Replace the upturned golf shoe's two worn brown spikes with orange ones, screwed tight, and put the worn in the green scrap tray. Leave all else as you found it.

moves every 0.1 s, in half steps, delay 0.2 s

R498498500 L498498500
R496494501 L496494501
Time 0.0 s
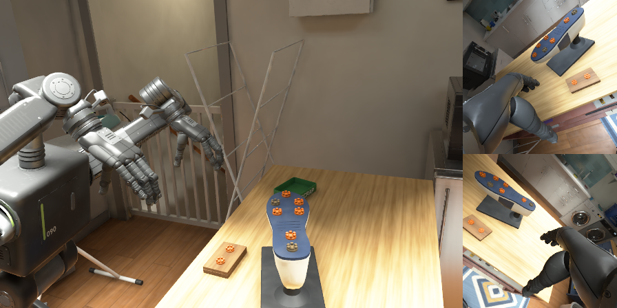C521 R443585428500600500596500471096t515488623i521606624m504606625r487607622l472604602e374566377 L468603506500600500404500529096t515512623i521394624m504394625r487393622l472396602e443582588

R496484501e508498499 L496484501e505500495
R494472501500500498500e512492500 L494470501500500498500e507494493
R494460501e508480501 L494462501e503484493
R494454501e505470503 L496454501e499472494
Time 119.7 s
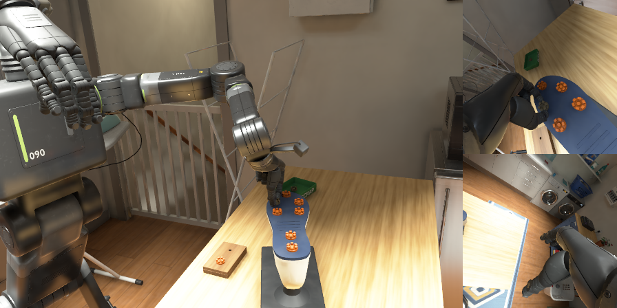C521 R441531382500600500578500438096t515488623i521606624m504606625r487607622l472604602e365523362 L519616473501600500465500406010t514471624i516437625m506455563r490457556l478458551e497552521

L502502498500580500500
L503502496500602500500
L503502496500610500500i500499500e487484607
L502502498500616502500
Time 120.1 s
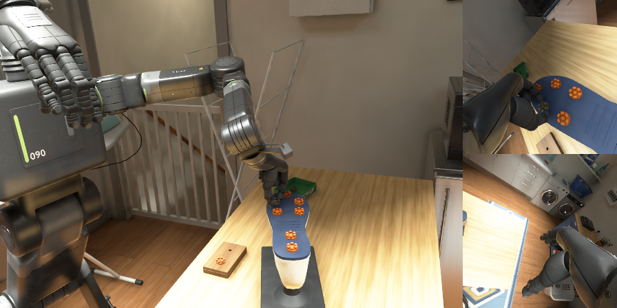C521 R441531382500600500578500438096t515488623i521606624m504606625r487607622l472604602e365523362 L519616474500600500431500428013t515473624i516435625m506455563r490457556l478458551e497550526

L501502496500616502500m500501503r500501502l500501501
L501504496500616500500e461500627
Re490496500 L503504496500616500500i500499500m500501505l500501503
L503502496498606500500t500501500i499499500m500501505r500503503
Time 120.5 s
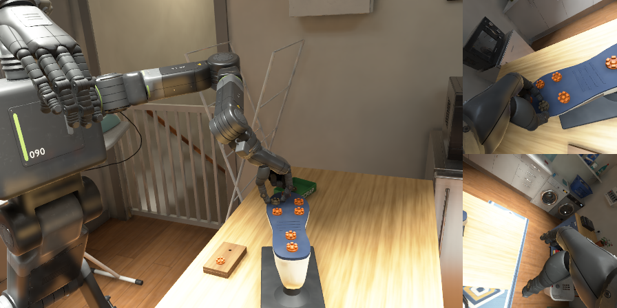C521 R441531382500600500578500438096t515488623i521606624m504606625r487607622l472604602e365523362 L519616473499600500400499500014t515473624i516434625m506456564r490458557l478459551e494548545

L502504498498594500500m500500504r500501506l501501506e458510582
L504500499498586500500m500499504
L505502497500580502500m500499503
L505504497500574502500m500500502r500500502l500500502
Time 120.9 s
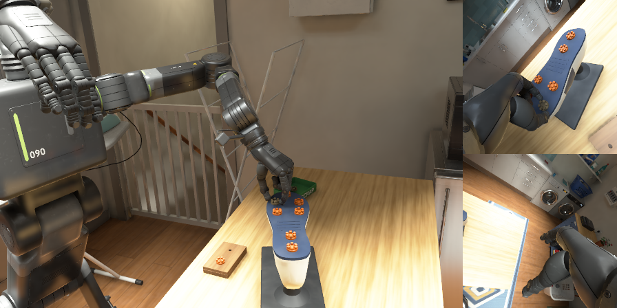C521 R441530383500600500578500438096t515488623i521606624m504606625r487607622l472604602e365523362 L518616474500600501426500567014t515474624i515433625m506456570r490460562l479460556e488550561

L505502497498572502500t500500501m500500502r500500502
L507502497498570500500l500501501
L505502497500572500500m500500502
Re486492502 L505502497500572500500e500526502
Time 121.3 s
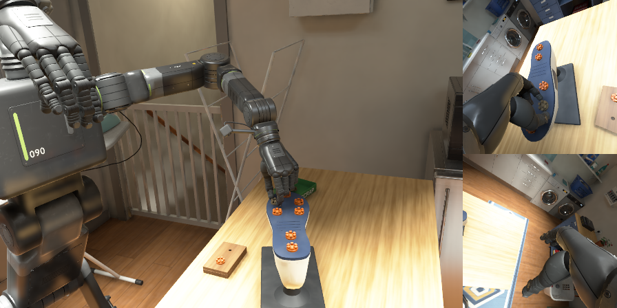C521 R441531382500600500578500438096t515488623i521606624m504606625r487607622l472604602e365523362 L519616474500600500469500595015t515474624i515433625m506456573r490460565l479460559e486550563

Re486494502 L503502496500584500500e506540491
L502504498500598500500
L503502496500594500500t500494500i500504500
L505502495500574500500
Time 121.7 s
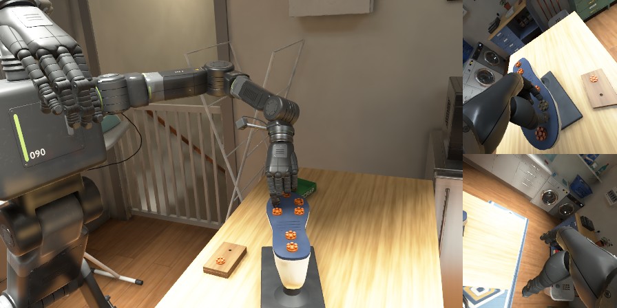C521 R441531382500600500578500438096t515488623i521606624m504606625r487607622l472604602e365523362 L519616474500600500524500597015t515474625i515433625m506456574r490460566l479461559e489555558

L503504496500546500500t500494500i500505500
L503504496500522500500t500497499i500502499
Lt500492497i501506498m500500499r500500499l500500499
L505504497502500500500t501487496i502511497m500500497r500500497l501500497
